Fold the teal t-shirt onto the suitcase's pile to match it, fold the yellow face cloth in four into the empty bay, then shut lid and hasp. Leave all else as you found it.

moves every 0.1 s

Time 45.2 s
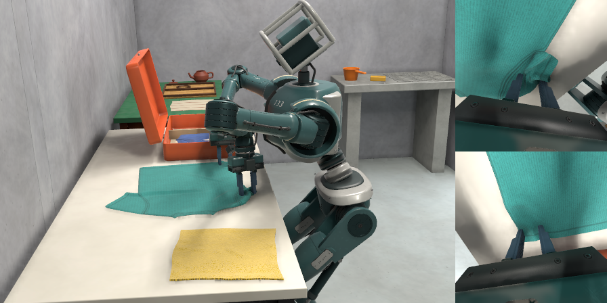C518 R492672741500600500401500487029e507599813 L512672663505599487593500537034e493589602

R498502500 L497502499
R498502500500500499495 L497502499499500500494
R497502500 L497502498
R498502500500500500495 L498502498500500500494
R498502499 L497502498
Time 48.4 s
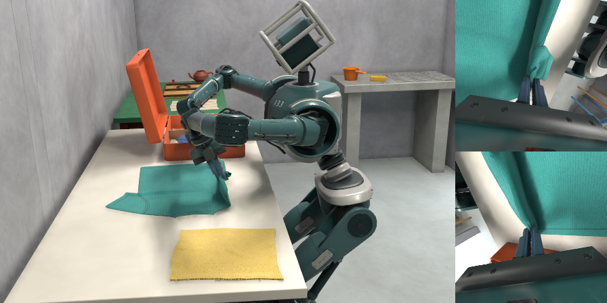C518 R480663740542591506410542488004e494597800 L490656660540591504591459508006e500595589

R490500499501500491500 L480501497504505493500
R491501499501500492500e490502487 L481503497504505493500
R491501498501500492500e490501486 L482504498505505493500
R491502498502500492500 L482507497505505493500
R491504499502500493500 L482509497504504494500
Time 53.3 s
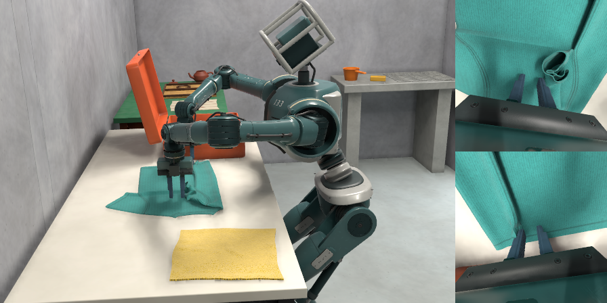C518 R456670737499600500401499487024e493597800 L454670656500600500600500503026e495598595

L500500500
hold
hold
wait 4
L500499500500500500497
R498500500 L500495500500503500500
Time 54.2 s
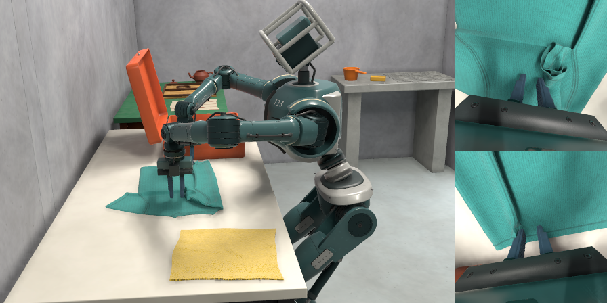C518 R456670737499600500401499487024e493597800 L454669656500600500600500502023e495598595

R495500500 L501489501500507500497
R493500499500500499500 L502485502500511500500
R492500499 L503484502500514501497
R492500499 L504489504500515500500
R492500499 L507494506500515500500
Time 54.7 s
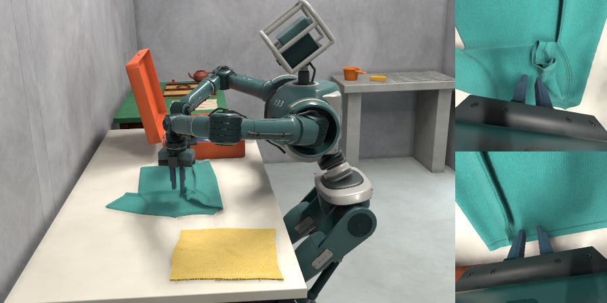C518 R452670736500600500401500487024e491597798 L456663658500600500598500479017e496595594

R493499499 L511497511500515500500
R493498499 L514498514500515500500
R493497499 L517499516500515500500
R493497499500500500503 L519499517500515500497
R493497499 L519499516500514500500e497495507
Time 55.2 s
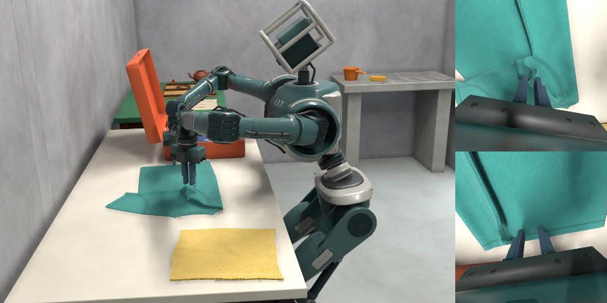C518 R448669736500600500401500487027e490597796 L465662666499600500587501451014e495595596

R491496499 L518501514500514500500
R489493499 L519506512500512499500
R486491498 L518512509500510499500
R484490497501500500500 L511515504500508500500
R482491497503500500503 L504514500500505500500
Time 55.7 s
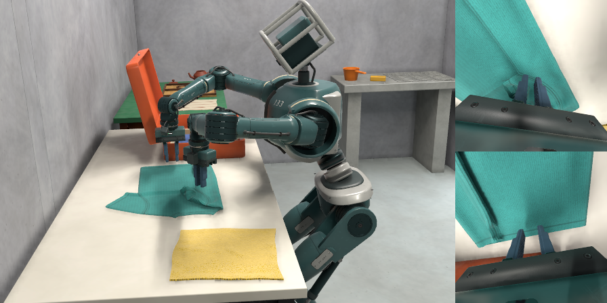C518 R440665735500600501401501487027e488596792 L473667670499600500576501435014e493595599

R482492498504500501500 L499511497
R484495498504500501504 L495507495
R486497498503500501500 L490503491500500500500
R488498498503500501500e495497488 L485501487
R490498498e495496488 L482500485
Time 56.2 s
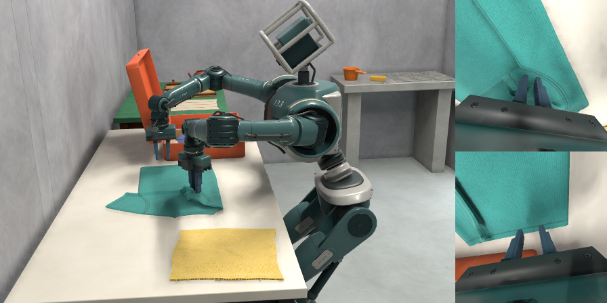C518 R432662734499600508401500487031e484595784 L468669666499600500575501434014e494598596

R491498499502500500500 L481500484
R490499499502500500500 L482500484
R489500499502500501500 L482500484500499500500
R489501498502500501500 L482500484
R489501498502500500503 L483499483500498500500
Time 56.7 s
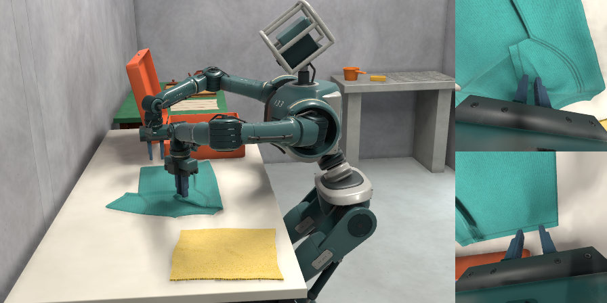C518 R426662733499599511401500487032e481595779 L457669657500600500576500435014e496599593

R489500498 L483499484500498500500
R490499499501500501500 L483500486500498500500
R490500499501500501500 L484500489500497500500
R491500499501500500500 L485498491500497501505e499497502
R492500498501500500500 L485494493500497501500
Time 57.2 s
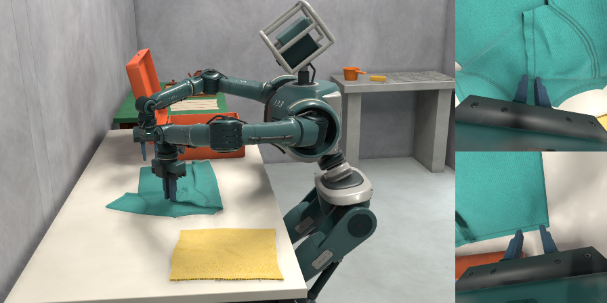C518 R421662733499599513401500487034e479596773 L448669650500600501580501439018e496600593

R492501499 L486489495500497500508
R493501499 L488485497500497500500
R495501499 L489483498499497500500
R497500499 L492485498500498500500
R497501500 L494489499500498500500
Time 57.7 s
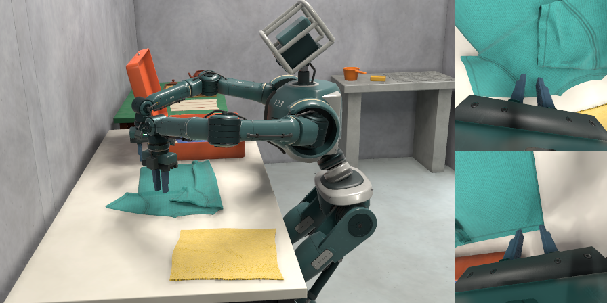C518 R418663732498599514401500487034e478597770 L442661649500600500582500443022e495597595

L497494500
L499498501500500500503
hold
hold
hold
hold
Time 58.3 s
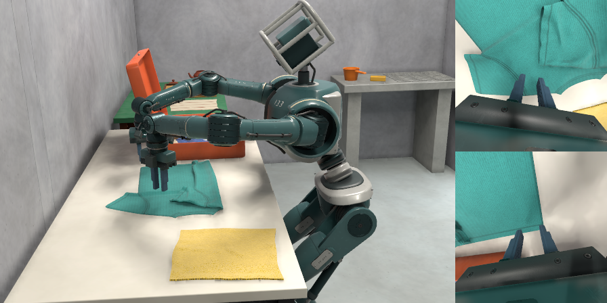C518 R418663732498599514401500487034e478597770 L442660649500600500583500444025e495596595

R499500500 L492500502498499501500
L483500505496498502503
R499501501499500500500 L475500507495496502500
R499502502 L471500508494496503500
R499503502499500499500 L470501508494496504500
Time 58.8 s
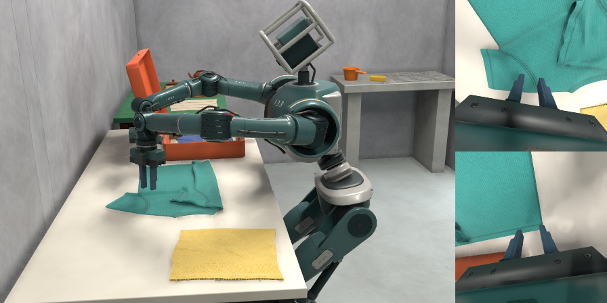C518 R417663733498599513401500487034e478598770 L430660653496600492586499449028e490596605

R499504501499500499500 L471501508494495504505
R499504500499500500500 L473501506493495504500
R499504500 L475501505493496504500
R499505501499499500500 L477503504494496504500
R500507500 L479506503495497503500
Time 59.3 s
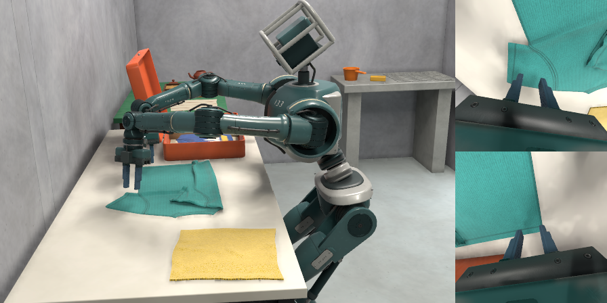C518 R417666733499599511401500486034e478599770 L416662656491598480590499456033e484599623

R500508500 L483512502497498502500
R500509500 L486517501498498502500
R500509500 L489517500498498502500
R500507500 L492514501
R500503500 L496508501
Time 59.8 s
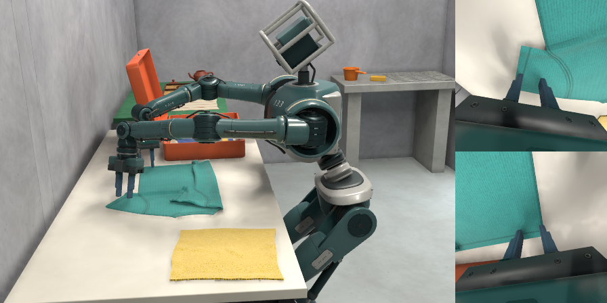C518 R417670733499599511401500486034e477601770 L410670657490597476591500459033e482606634

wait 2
R500500500
hold
R500502500 L499501499
R500503500 L499503499
R500503500 L500504500
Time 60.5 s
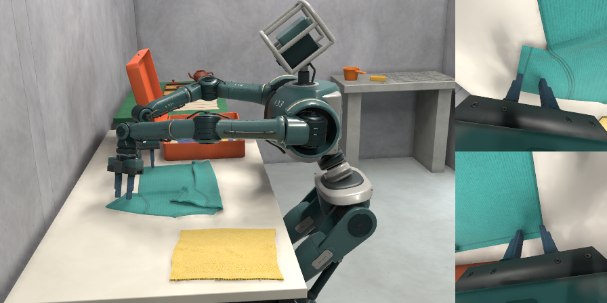C518 R417671733499599511401500486034e477602770 L410670656489597476591500459033e482606634

R500503500 L500503500
R500503500 L500503499
R500503501500500500497 L500504499
R500503501 L500504499
L499503499
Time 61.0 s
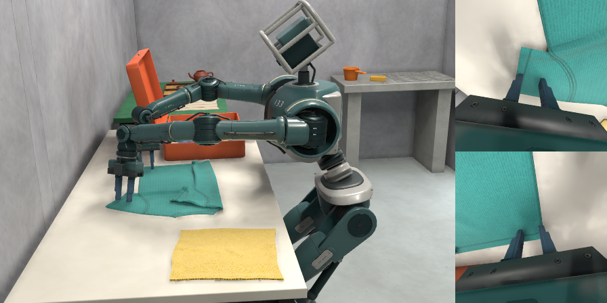C518 R417672733499599511401500486031e477602770 L410672656489597476591500459033e482607634

L499503499
R500503500 L500503499
R500504500 L500504499
L499504499
hold
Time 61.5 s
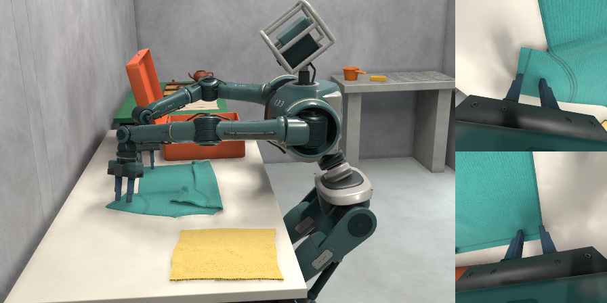C518 R417672733499599510401500486031e477603770 L410673656489597476591500459033e482608634

hold
hold
R500504501500500500497 L500504499500500500496
R501504501 L501504499
R502504501500500500493 L501504498500500500494
L501504498
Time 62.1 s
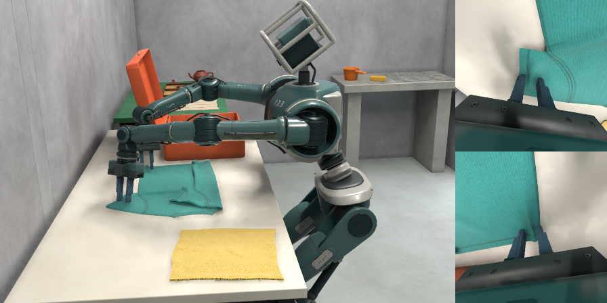C518 R417672733498599510401500486023e477602771 L410673656489597477591501459023e482607633

R501504501500500500495 L501504499499500500495
R502504501 L502504498
R502504501501500499496 L502504498500500499495
R503504501 L502504498
R502504501500500500495 L502504499500500500496
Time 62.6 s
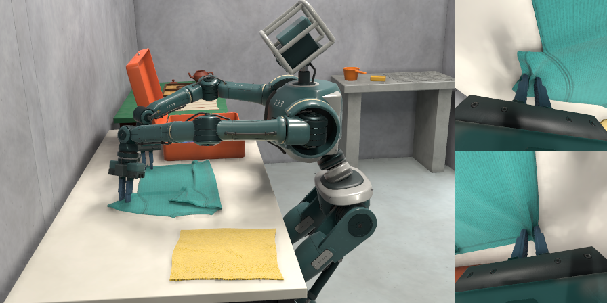C518 R418672733499599510401500486010e478602772 L411673655489596476591500459010e482607632

R502504501 L503504498
R502504501500500500497 L502504499500500499497
R503504501 L502505499
R502503501 L502505499
R502504501 L503505498
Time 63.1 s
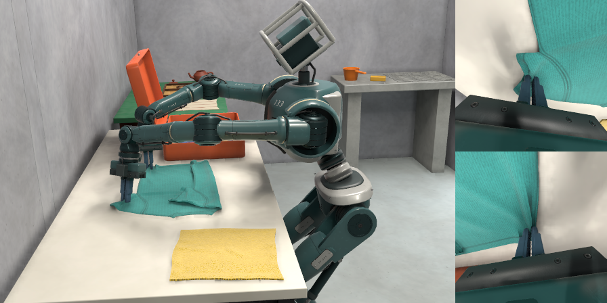C518 R419672733498599510401499486005e478602773 L412673655489596476591501459005e482606630

R502504501
L501504499
hold
L501505499
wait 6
R501502501500500501500 L501500499501497501500
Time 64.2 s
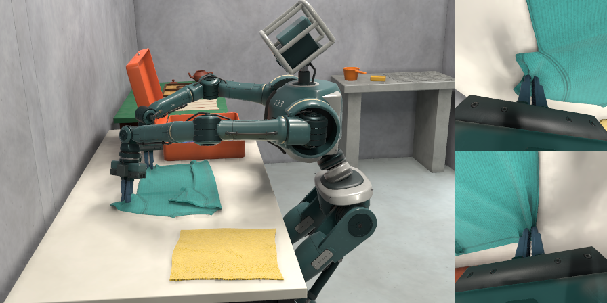C518 R419672733498599510401499486005e478602774 L412673655489596476591501460005e482606629

R501500501500500503500 L502494500501495504500
R502497501499500506500 L504486500502493507500
R502494501498500508500 L506481500503491508500
R502492501498500508500 L509480501504491508495
R503492501498500508500 L510480502503491509500
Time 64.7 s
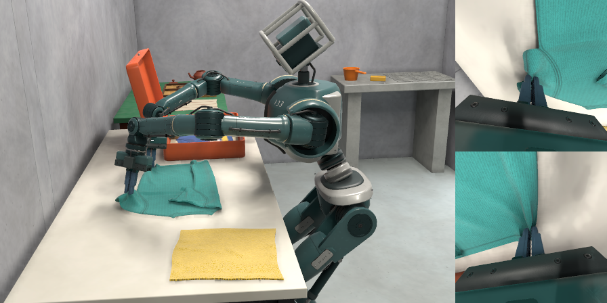C518 R420669734485599507402486486005e481599780 L415664655479595479595516474003e484599620

R505493501497499509500 L513481502503490509500
R506493501497499509500 L516482503503490508500
R506493501498500508500 L517483503503491508500
R506494501498500508500 L519485503504491508500
R507494501497500508500 L521486503504490509500
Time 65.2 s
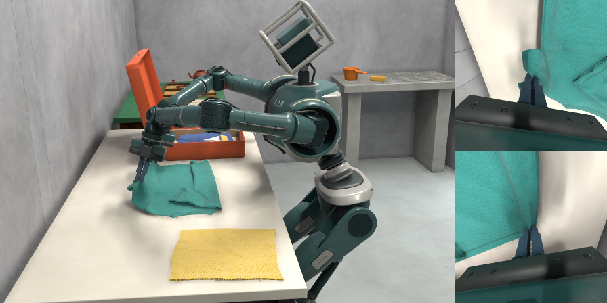C518 R424665734469595502406469486005e486596789 L425654656467592480594533493003e489591609

R508495501497500508500 L522488503503490509500
R507496502498499508500 L522490504503491508500
R507497502498499508500 L522492504503491508500
R508498501498500508500 L523494503503491508500
R509498501498500508500 L525495503503491508500
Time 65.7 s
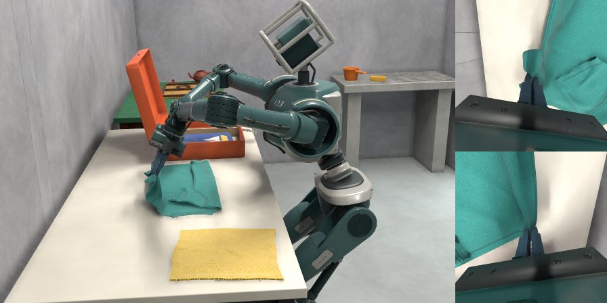C518 R428663735454589498412455487005e491595797 L438649658455587479587547511003e494586603

R509498501498500508500e509498511 L525497504503490508500
R508499502498500508500 L524500504503490508500e503493499
R508500501498499508500 L523502504503491508500e502494501
R509501501498499508500 L524503504503491508500
R508502502498500508500 L524505504503491508500
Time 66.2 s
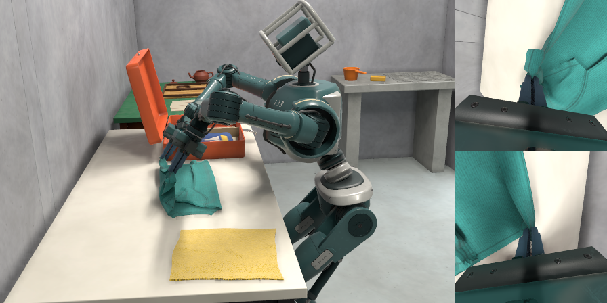C518 R433663735441581494420441488005e496596803 L451650659446581476575559529003e496583602

R508502501497500508500 L523507504503490509500
R507503501497500508500 L522511503503491508500
R507504501498499507500 L520514503503492507500
R507506501499499504500 L518518503502494505500
R506507501500500502500 L516521503
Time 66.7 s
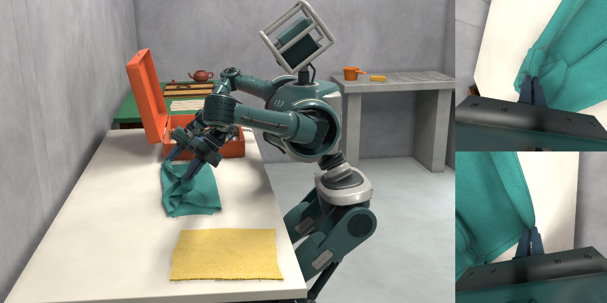C518 R437665736432573491428432490004e500601808 L463657661440575472562566542003e492586606

R504507500 L511520502
R502507500 L508520501
R501506500 L504516500e496506507
R501504500 L502513500e497503505
R500502500 Le498504503
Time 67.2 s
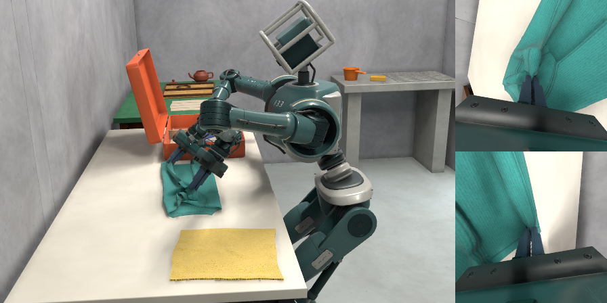C518 R438668736432573491428431490004e499602807 L466666661440575472563566542003e489590610

L500503500
L500501500
hold
hold
R501500500500500497503 L500499500501500497510
R502500500500500493512 L501499499503500494514
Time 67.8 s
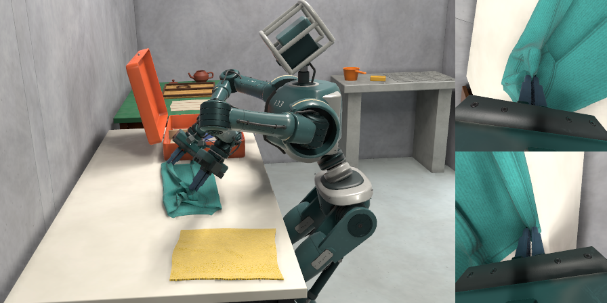C518 R438669736433574492427433490005e499602807 L466666662442576472564564542006e489591609

R502499500501500489500e498487497 L502499499504499492500
R503499500502499486507 L502500499506500489508
R504500500502499486500 L503500499506501488500
R505501500502500486500 L504501500506501488500
R505502501502500485500 L504501500507501488500
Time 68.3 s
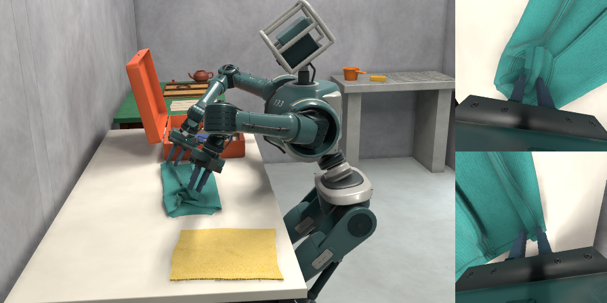C518 R440668736453588493413453488021e497597804 L468666661459589480575546547023e493591601

R506501501502500486500 L505502499507501488500
R507501501502500486500 L507502499507502488500
R508502501502500486503 L508501501507502488503
R509502501502500486500 L508501500506502489500
R509501501502500488500 L508501500504503490500
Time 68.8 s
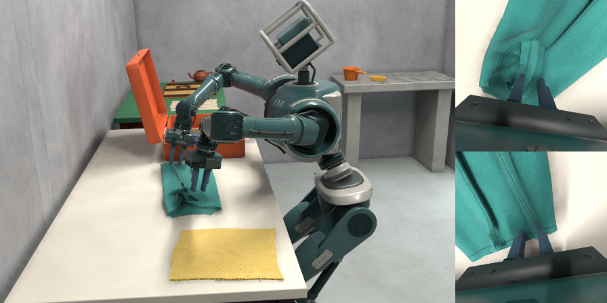C518 R444669737479598497403479487024e494595800 L471667661480598493585521549026e497594593

R510501501502500490500e497496495 L509501500503503491500
R512501502501500491500 L510501500503503491500
R512501501501500492500 L511501500503502492500
R512502501501500492500 L511501500502502493500
R510501501501500494500 L509502500502502494500
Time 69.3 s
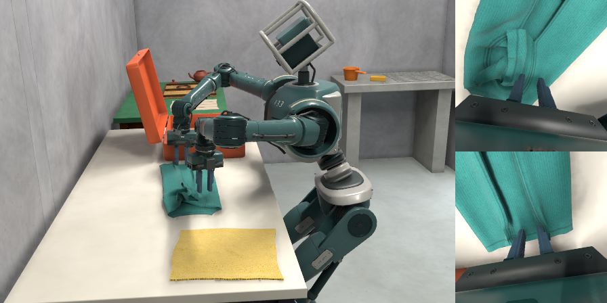C518 R451670737496600499401496486024e493594799 L477667661495600498589505545026e499596590

R508501501501500496500 L507501500501502495500
hold
R501500500500500499500
hold
hold
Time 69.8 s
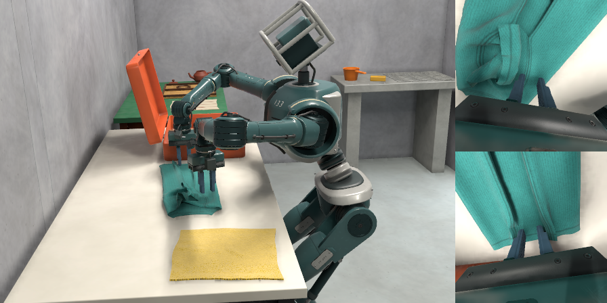C518 R453670737500600499401500486024e493595798 L479667661500600499590501543026e499597589

R500494500500502500500 L498493500501496500500
R500487500500504500500 L496486500501491500496
R501482499500506500500 L493481499500487500500
R501480499501508500503 L490481499500484500500e502488501
R502482498501511500500 L488486499501483500500e501490502
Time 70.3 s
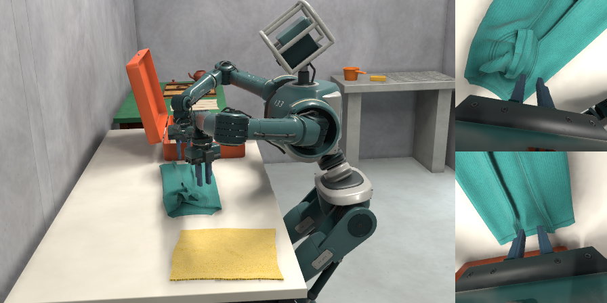C518 R453663737500600500400500495027e494591799 L476660660500600500580500559022e500593589

R503487497500512500500 L485493498500483500500
R503490496500513500500 L481497498500483500500
R504492495500514500500 L479497498500483500497
R506493494500515500500 L477498497500483500500
R507493494500515500500 L477499497500483500500
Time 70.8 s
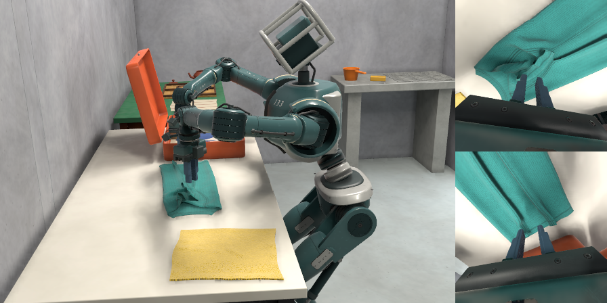C518 R455657735500600500402500522027e494588798 L465657659500600500556500583019e498592592

R507494494500514501500 L478500497500483501500
R508494493500515501503e502491497 L478501497500483501500
R509494491499516503500 L478506496500484500500
R509495488498516504500 L480511495500485500500
R510496487498516505500 L486515495500487501500
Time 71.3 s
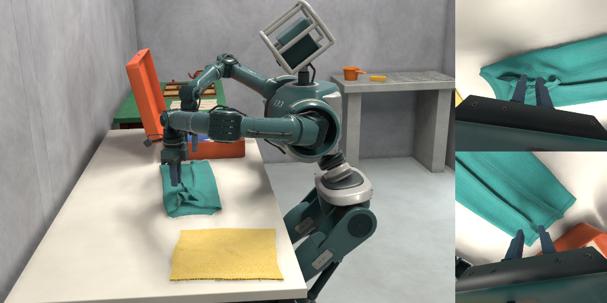C518 R460654730496600499413497550030e495584797 L453660658500600500528500596019e495594596

R511497487498516504500 L494517495500491501500
R512497485498516504500 L501516495500495500500e501503497
R511498485498515504500 L507513495
R511499485497514505500 L516507496
R510499485497514505500 L523503497
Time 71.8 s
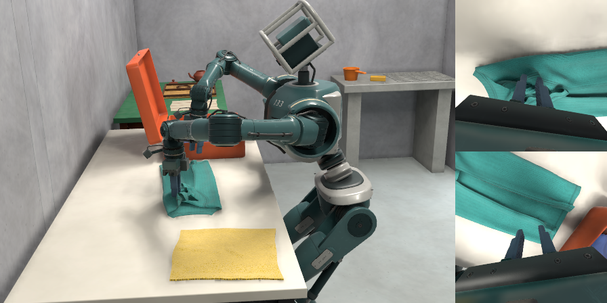C518 R466653722487599498432492573030e494580793 L455667655500600500519500598019e496596593

R510498486497514505500 L527501497500500500497
R509499486497514504503 L529501497500500500496
R509500486497513504500e498490488 L530501497
R509500486497512504500 L529501497500499500503
R510499487497511503500 L529501497500498500500
